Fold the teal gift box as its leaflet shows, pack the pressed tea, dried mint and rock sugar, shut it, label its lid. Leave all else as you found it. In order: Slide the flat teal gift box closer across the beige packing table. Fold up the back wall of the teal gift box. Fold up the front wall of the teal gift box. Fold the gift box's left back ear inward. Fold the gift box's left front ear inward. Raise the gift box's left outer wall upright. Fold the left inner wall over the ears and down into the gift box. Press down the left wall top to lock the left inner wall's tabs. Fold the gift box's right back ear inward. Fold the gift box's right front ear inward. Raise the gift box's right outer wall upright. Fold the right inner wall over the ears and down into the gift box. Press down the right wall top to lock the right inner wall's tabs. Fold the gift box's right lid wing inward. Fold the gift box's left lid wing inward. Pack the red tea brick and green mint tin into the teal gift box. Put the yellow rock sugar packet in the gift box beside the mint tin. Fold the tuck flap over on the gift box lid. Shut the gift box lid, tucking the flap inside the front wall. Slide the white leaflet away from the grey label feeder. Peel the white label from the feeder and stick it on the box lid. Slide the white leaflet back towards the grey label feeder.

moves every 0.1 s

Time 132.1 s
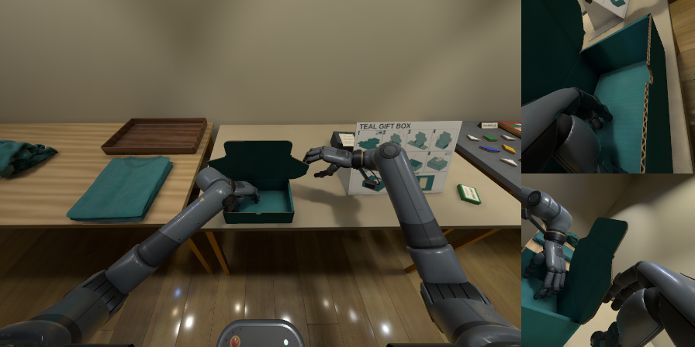C545 R547610364448582523425443532040t517518623i526575625m506575625r485575621e596608264 L487645351500600501420500440070t517496623i527410625m506411625r484410621e413612268 E500545

R483502484500492501500
R479499490500498500500
R476497495500504501500i500502500 Lm500498501
R474497500500509503500i500503500
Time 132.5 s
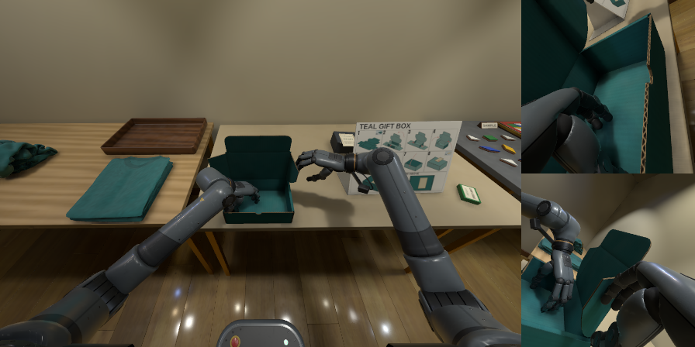C545 R540609360447582523424442531038t517518623i526572625m506575625r485575621e595610261 L487645351500600501420500440070t517496623i527410625m506411624r484410621e413612268 E500545

R475497504501513504500i500504500
R476498506503513505500i500505500
R482499506503510505500 Lm500498502
R496501503501501501500
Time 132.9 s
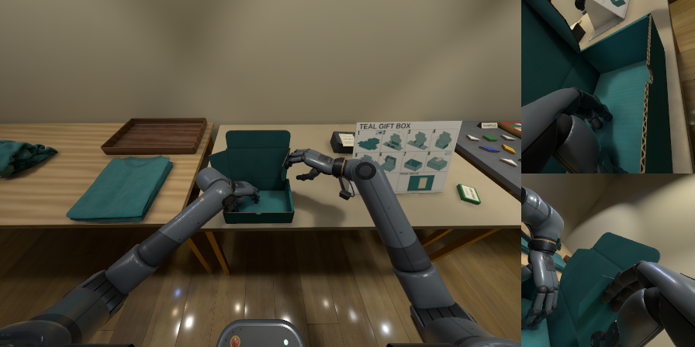C545 R531608362446577534435436541039t517518623i526576624m506572624r485575621e591615256 L487646351500600501420500440070t517496623i528410625m506410624r484410621e413612268 E500545

R509502500498493496500i500499500m500504500 Li500501500
R517502499497489494500m500504500
R520503498497488495500
R525505494498489497500
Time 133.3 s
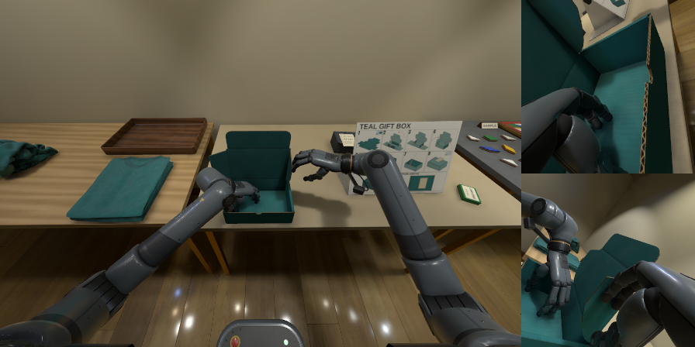C545 R537608360447581524426442534040t517518623i526575624m506576624r485575621e595611260 L487646351500600501420500440070t517496623i528410625m506410624r484410621e414612268 E500545

R529505486499492499500m500499500
R522504468
R509503458499499499500t500503500i500497500m500497500r500497500
R492505471496501492500t500505500i500496500m500496500r500495500
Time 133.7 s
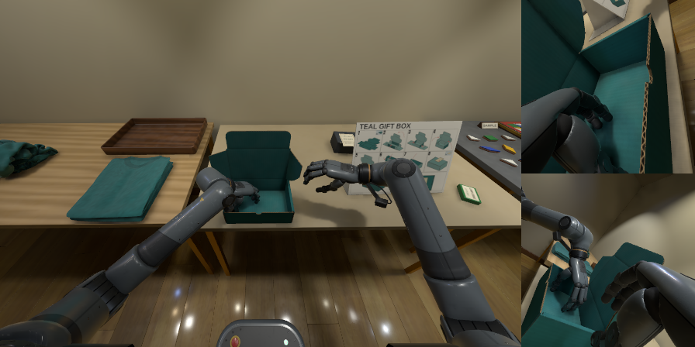C545 R545610346448583520422444529037t517520623i526573624m506574624r485574621e599611250 L487646351499600501420500440070t517496623i527410625m506410624r484410621e413612268 E500545

R480508491493503486500i500496500m500496500 L498509498t500497500i500503500m500502501r500503500
R474510502492503484500t501505499m500499500 L499499499t500492500i500505500m500503500
R477509503493503485500t502517496i499491498m500496499 L499491499t501481500i499510501m500507500
R486504501497502491500t500503500i500498500m500499500 L500490500t501472497i499516499m500511499
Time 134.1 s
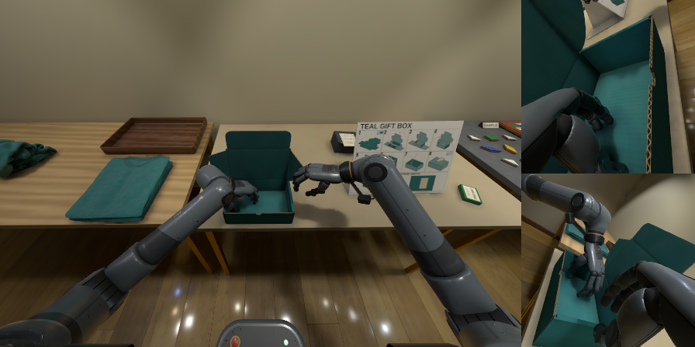C545 R536614344468594512414466537020t518531622i525566623m506570624r485570621e603607252 L487643349498600498420497440051t517484624i527418625m506414624r484413621e413611268 E500545

Rt501510498i500494499m500496499 L501493499t500505500i500498500m500501500
R500500499500500500500t499491502i500504501m500501501 Li501492500m500497500
hold
R500500501500500500500
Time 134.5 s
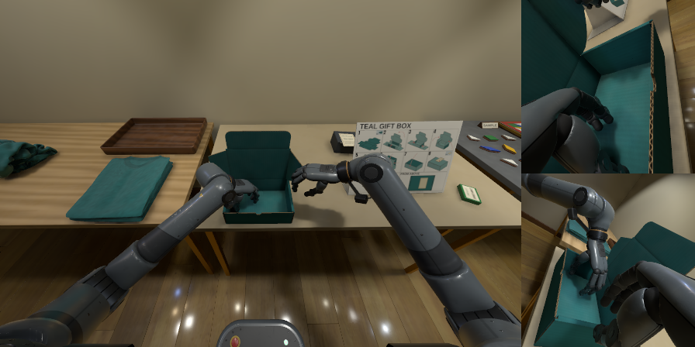C545 R536614345469594512413467538027t517526623i526569624m506570625r485570621e603606254 L487642350497600498420496440062t517492624i527414625m506413624r484413621e413611269 E500545

R497501500500500498500 L499496500500501500500t500496500i500503500m500504500r500503500
R488504500497502492500 L497476498501506498500t500492500i499510500m500510500r501509500
R479508500494503487500 L494457497503511496500t500495500i499511500m500511500r501511500
R475509501493503484500 L488452497503513495500t500496500i500504500m500505500r500505500
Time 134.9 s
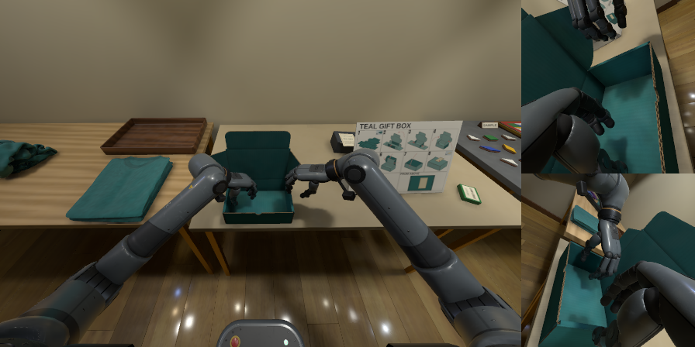C545 R530617345482598507411481541029t517524623i526570624m506570625r485570621e602605259 L485630349501600501414501449047t517486624i526423625m506423624r485422621e410608271 E500545

R474510500493503483500 L480458498503513494500t500497500i500503500m500503500r500504500
R474510500493504483500 L466471500503512492500
R475511503494505485500 L454481501503512491500t500501500i500501500m500499500e479494484
R475517511497509491500 L448488502503511490500t500493499i500506499m500503500
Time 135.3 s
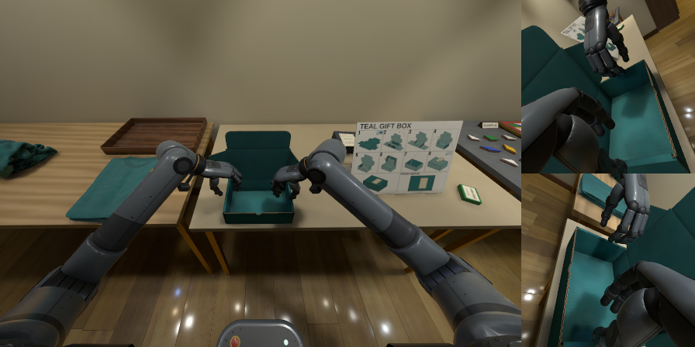C545 R520621346505600497413506548030t517524623i526570624m506570625r485570621e597601273 L470619349513599505407514466044t517484624i526425625m506424624r485424621e402604268 E500545

R476525519499513497500 L447489504503509490500t500498500i500501500m500501500
R480529520500514500500 L451490507504505490500t500493499i500503499m500502500
R485533517501512501500 L458490509504501489500t500501500i500498500m500499500
R491537512 L465491512504495488500i500498500
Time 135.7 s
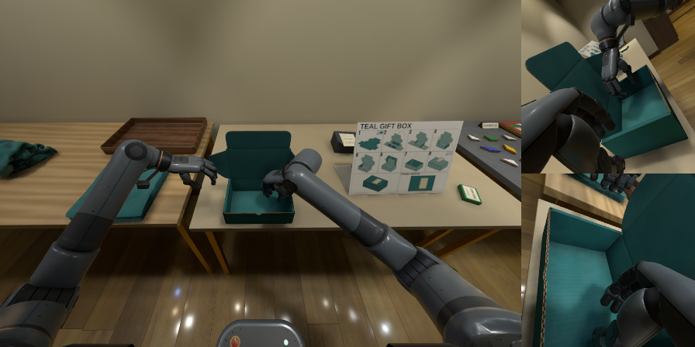C545 R513634353506600495423507563030t517524623i526570624m506570625r485570621e588605277 L451614352529595510409531472037t517480623i526427624m506425624r485424621e397602262 E500545

R497538506 L471491515505490488500
R500530502 L473492517505487488500
R501519500 L475492518505488488500
R500512500500501500500 L481493523504490490500
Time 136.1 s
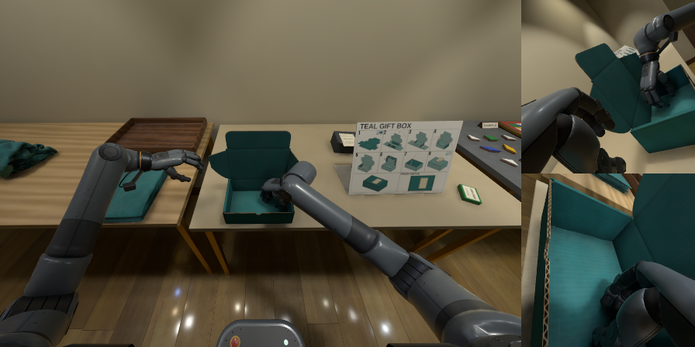C545 R512645355505600496423506563029t517524623i526569624m506570625r485570621e586608275 L440610361543587523422549460040t517481623i526425625m506425624r485424621e398605259 E500545

R500510500 L489495530503492493500
R501510500 L501498540
R502510499i500503501 L514500541501499499500
Ri500504502 L528501525
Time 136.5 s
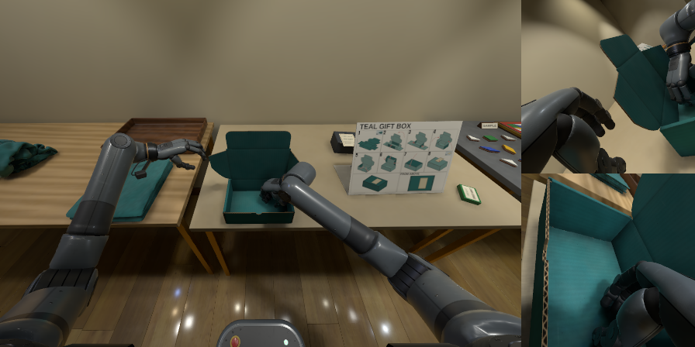C545 R512645355504600497423505564027t517524623i525567623m506568624r485570621e586608275 L443609376546584527427553458040t517481623i526425625m506425624r485424621e402603269 E500545

Ri500505502m500503501 L535501503
Ri501506502 L524501483501502499500
Ri501507502m500503501 L509502472501505498500
Rm500503501 L503504469501507497500
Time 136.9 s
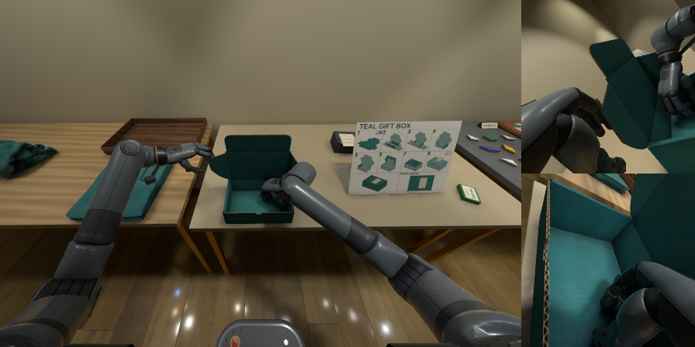C545 R512645355504600497423505564028t517523623i525567624m506569624r485570621e586608275 L451609368549583526426555462040t517481623i526425625m506425624r485424621e404607266 E500545

Ri501507502 L506505472501509497500
Ri501508502 L512504478501510498500
Ri501509502 L517502484500508499500
Ri501510502 L521500491499502500500
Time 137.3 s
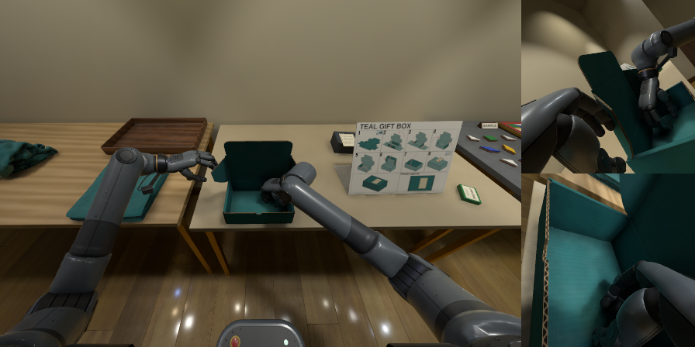C545 R512645355504600497423505564028t517523623i525567624m506570624r485570621e586608275 L456610359553582521424557470039t517481623i526427624m506425624r485424621e404609261 E500545

L524497496500496500500i500497500
Ri501511502m500503501 L525497500501491498500i500496501
L525498504502488496500
Ri501512502 L523499507503487495500i500495501
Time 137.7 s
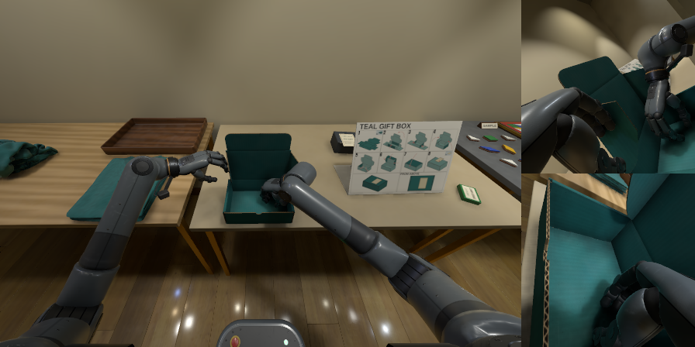C545 R512645355504600497423505564029t517523623i525567624m506570624r485570621e586608275 L466609359553579530431561461039t517481623i526425625m506427624r485424621e407613257 E500545

Ri501512502 L519500507502489495500
Ri501513502 L505501503500499499500i500500499
L491502500498508503500m500496501
Ri501513502 L483502499497511505500i500502500m500496501
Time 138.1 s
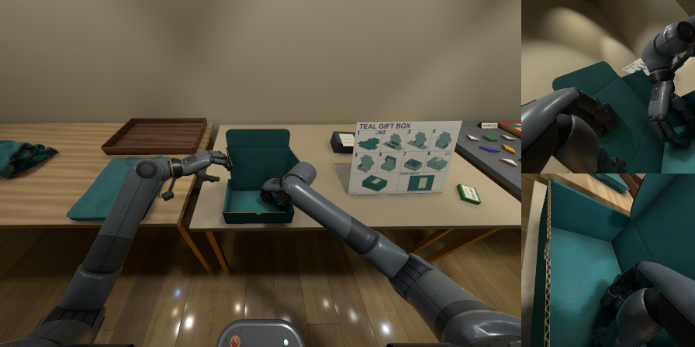C545 R512645355504600497423505564030t517523623i525568624m506571625r485570621e586608275 L466609359553579529430561462040t517481623i526424624m506426624r485424621e407614256 E500545

Rm500501501 L480502498497511505500m500496501
Ri501513502 L474503494499510503500m500499500
Ri501514502m500500501 L471505486499508501500m500501500
L479504468
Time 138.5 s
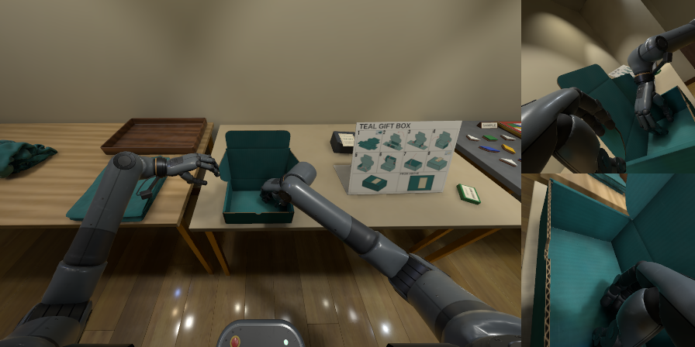C545 R512645355504600497423505564030t517523623i525568624m506571625r485570621e586608275 L455610353553582521424558470040t517481623i526425625m506424625r485424621e403610257 E500545

L489503458
Ri501515502m500500501 L496502471500501500500
L499501491
L500501502499500500500
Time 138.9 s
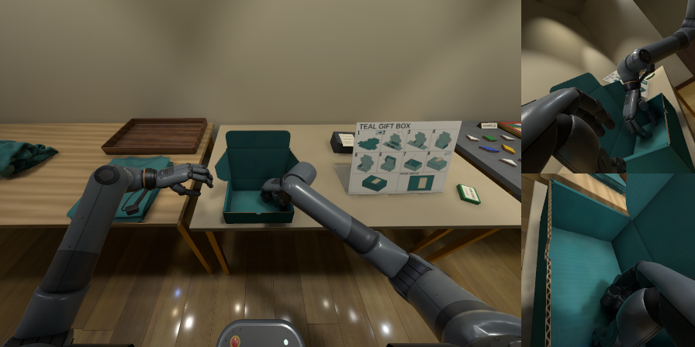C545 R512645355504600497423505564030t517523623i526569625m506571625r485570621e586608275 L453610343554582521423558471040t517481623i526425625m506425625r485424621e400611246 E500545

Ri501514501m500499500
hold
Ri501515501
hold
L500502504
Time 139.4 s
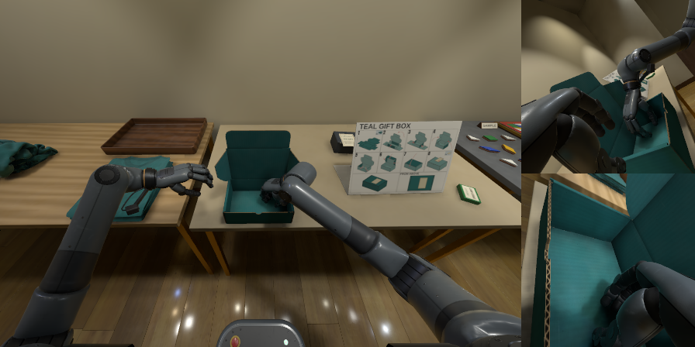C545 R512645355504600497423505564030t517523623i526570624m506571625r485570621e586608275 L453610343554582521424557471040t517481623i526425625m506425625r485424621e400611246 E500545

Rm500499500
L500502504
Ri501515502
hold
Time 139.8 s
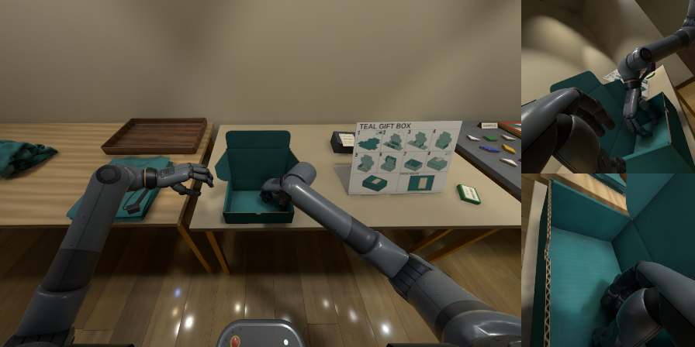C545 R512645355504600497423505564030t517523623i526570625m506570625r485570621e586608275 L454610344553582521424557471040t517481623i526425625m506425625r485424621e400611246 E500545

hold
R501500500 L493501496
R501488499 L488502490499500501500t500502500i500498500m500498500r500498500
R500468498 L493502490497499507500
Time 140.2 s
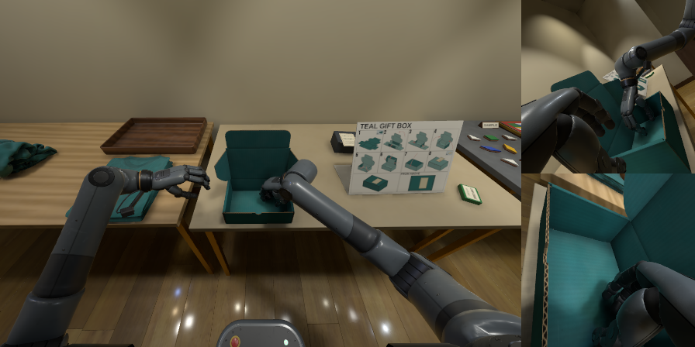C545 R512641354505600495423507564037t517523623i527584626m506570625r485570621e586607274 L451611340552583520423556470042t517482623i526424625m506424625r485424621e400611243 E500545

R501451492501499500500i499492499 L503502493494498514500
R508452481502495503500i499487498 L509502494493498518500
R517463473503492505500t500491500i500497498m500509500r499509500 L510503495493498518500
R528475473503493505500t500486500i501509499m500515500r499513500 L512503496492497518500
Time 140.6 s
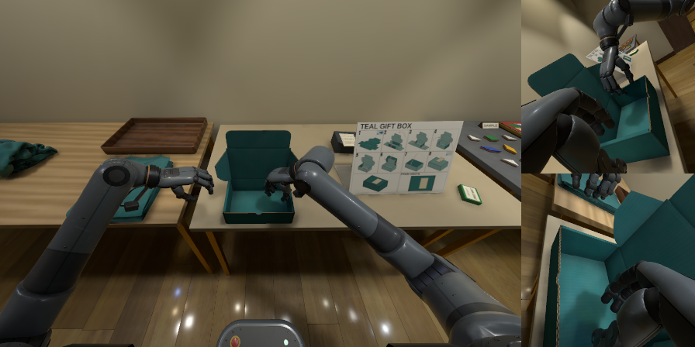C545 R517623346501600500419500558039t517519624i526576625m506575625r485575621e593604273 L453613338529595512413531463044t517483623i526423625m506423625r485423621e394605245 E500545

R537484477503498504500t500482500i501516500m500518500r499515500 L516504497492497517500t500503500i500497500m500498500r500498500
R546492484501504503500t500483500i501515500m500516500r499516500 L526506498494496515500t500508500i501492500m500492500r499492500
R553497491500509501500 L535508498494495513500t500502500i500498500m500498500r500498500
R556498494500512500500 L544508499495494511500t500505500i500495500m500495500r500495500
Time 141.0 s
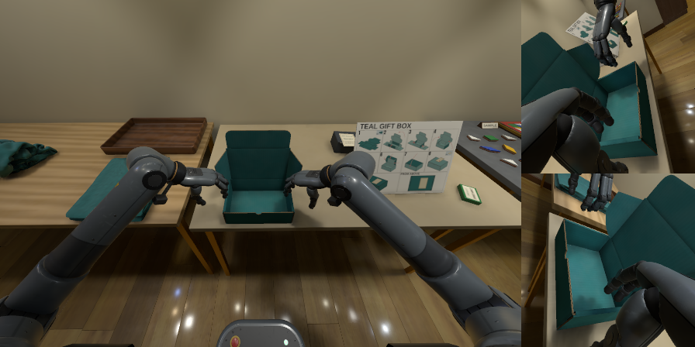C545 R534620340497600503422496562074t517501624i528592625m506592625r483592621e605603258 L462615337509600504411510456054t517488623i527418625m506418625r484418621e392601255 E500545

R556498493499513500500 L549507501496493509500t500509500i501491500m500492500r499492500e520505533
R555499491499513500500 L552504501498490505500t500515500i501485500m500486500r499486500e527510531
R555499489499513499500 L554502501499487502500t500517500i502483500m500483500r498483500
R555499487499513499500 L556500499500487500500t500517498i501485498m500483499r499484500
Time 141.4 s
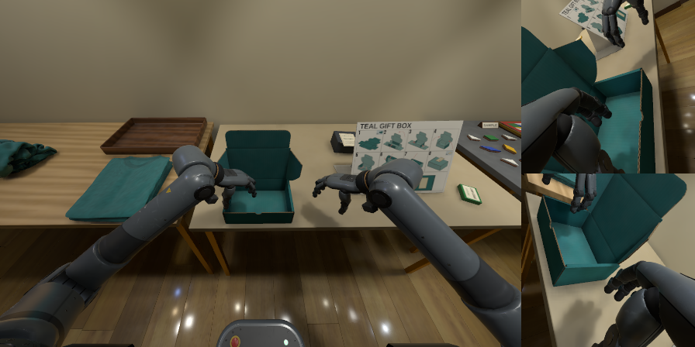C545 R558619336497600502435496576077t517499624i528593625m506593625r483594621e613599241 L484617337500600500418500443082t517502624i528403625m506404625r483404621e403604269 E500545

R555498487499513499500e505496464 L556500497500487500500i501491498r499489500
R554499488499513499500 L555502493501488500500m500494500
R554499488499514499500 L555502488501489499500
R554499487499514499500 L553502484501491499500
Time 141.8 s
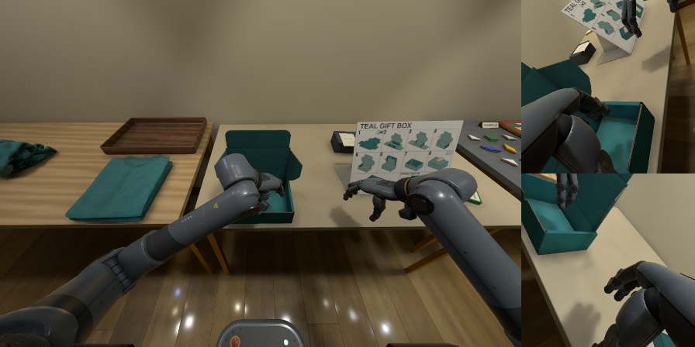C545 R581618331498600502452497588077t517499624i528593625m506593625r483594621e614597226 L508617334500600500429500430096t517513622i529395624m506393625r482393621e419608278 E500545

R554498487499513499500 L553502481500491500500
R554498487499513499500 L553503480500491500500
R555499487499513499500 L553503480500492499500
R554499487499513499500 L553503481500492499500e538491517
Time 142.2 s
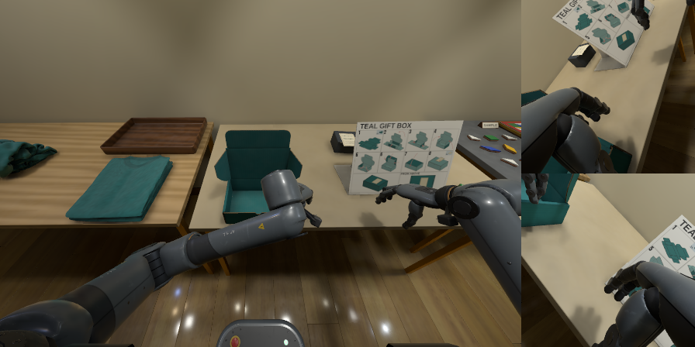C545 R608617324499600501472499596077t517499624i528593625m506593625r483594621e613596217 L533619324500600499440500420096t517513622i529395624m506393625r482393621e437610283 E500545

R554498487499514499500 L553502481501492500500e534478527
R554498488499514499500 L552502481501492500500e535472528
R550499489499512499500 L548503482500492499500e539480515
R531499492499507499500 L530502489
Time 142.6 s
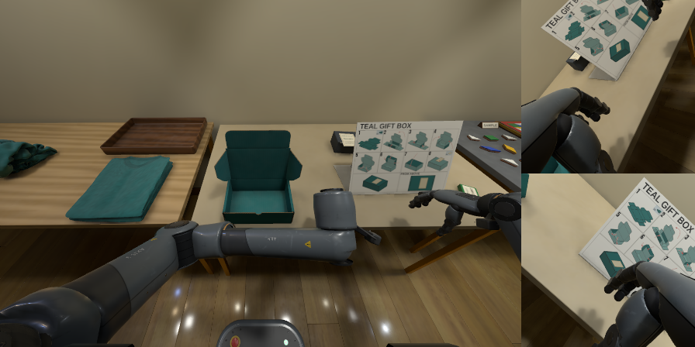C545 R628616320500600500489500599077t517499624i528593625m506593625r483594621e612595213 L552620317499600500449500414096t517513622i529395624m506393625r482393621e453600292 E500545

R511500497 L511500495
hold
R497499501500500500500
hold
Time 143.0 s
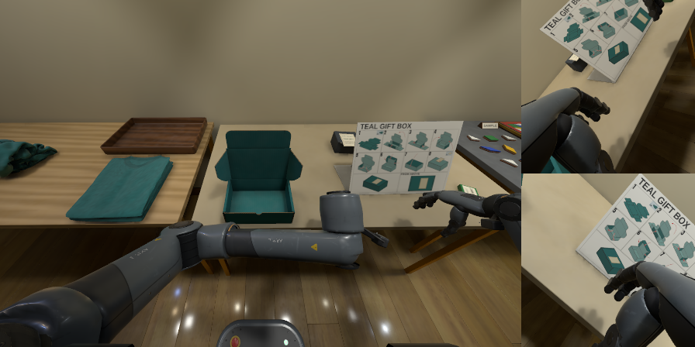C545 R631616319500600500491500600077t517499624i528593625m506593625r483594621e613595213 L556620316500600500449500414096t517513622i529395624m506393625r482393621e456600292 E500545

hold
hold
hold
R500499499 L499499499
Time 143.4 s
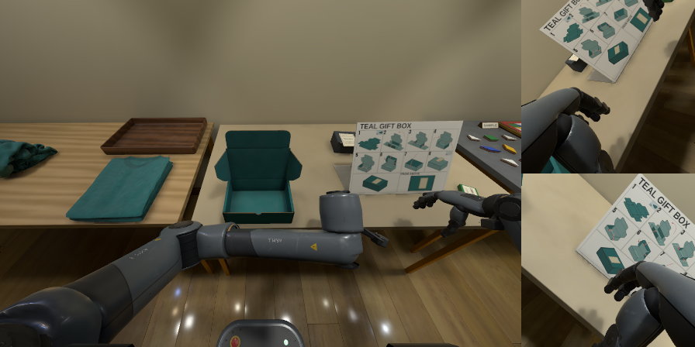C545 R630616319500600500491500600077t517499624i528593625m506593625r483594621e612595213 L555620316500600500449500414096t517513622i529395624m506393625r482393621e456600292 E500545

hold
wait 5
R500500500
hold
hold
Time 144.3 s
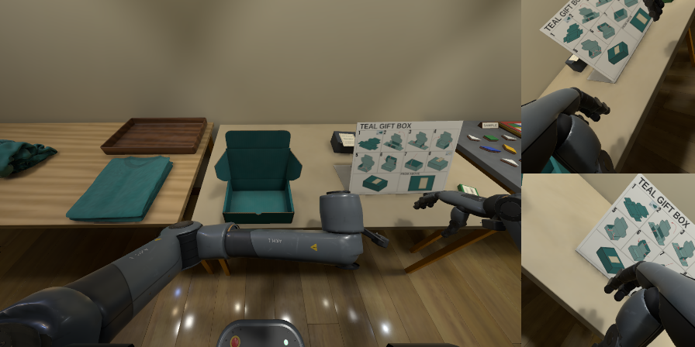C545 R631616319500600500491500600077t517499624i528593625m506593625r483594621e612595213 L555620315500600500449500414096t517513622i529395624m506393625r482393621e456600292 E500545

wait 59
B500500498
B501500493
B501500486
B502500478
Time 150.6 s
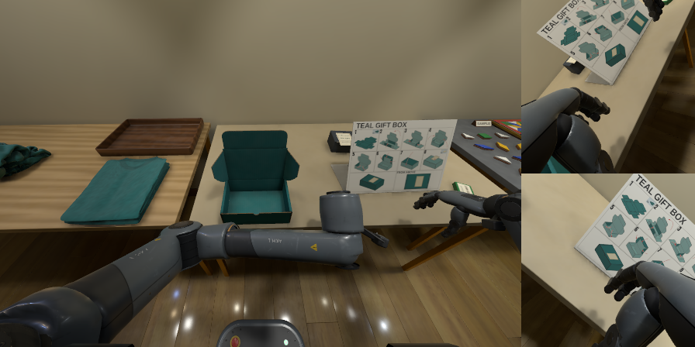C545 R631616319500600500491500600077t517499624i528593625m506593625r483594621e612595212 L555620315500600500449500414096t517513622i529395624m506393625r482393621e456600292 E500545

R501500499 L501500499 B503500470
B504500463
B504500457
B505500451
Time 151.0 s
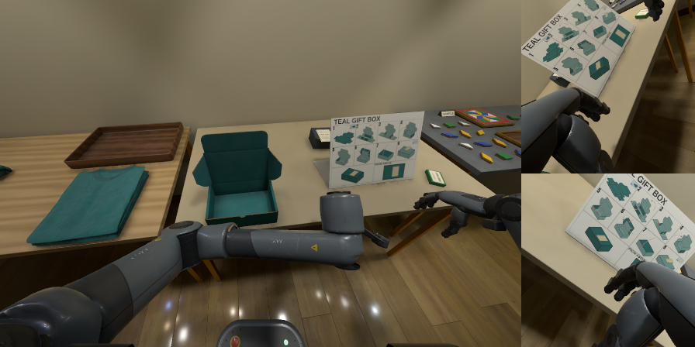C545 R631616318500600500491500600077t517499624i528593625m506593625r483594621e612595214 L555620315500600500449500414096t517513622i529395624m506393625r482393621e455600291 E500545

R500500499 B505500444
L501499499 B506500439
B506500434
B507499430
